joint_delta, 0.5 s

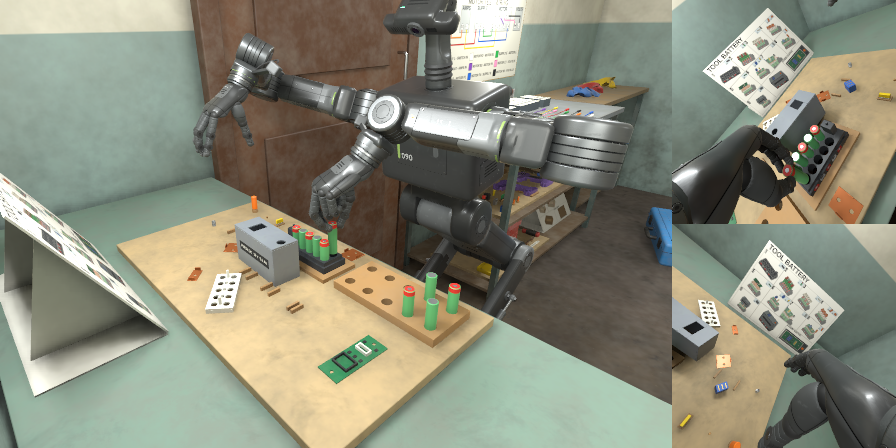R joints 122 64 -85 117 -99 86 -128, 488 -269 211, 0 0 -100, 100 0 0, 96, tips 15 -12 123, 21 106 124, 4 106 125, -13 107 122, -28 104 102. L joints 113 41 -91 123 70 -71 63, 464 63 119, 0 -3 -100, -91 42 -1, 11, tips 15 -32 124, 24 -59 125, 6 -57 124, -10 -43 56, -22 -41 51. Torso joints 175. Base. Camera 952 608 468, -61 -67 -43, -74 68 -1

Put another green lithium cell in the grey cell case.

Rt500500500 L484507495506480512506489t501493498i499506498m500502499r500500500l501501501 B500500500
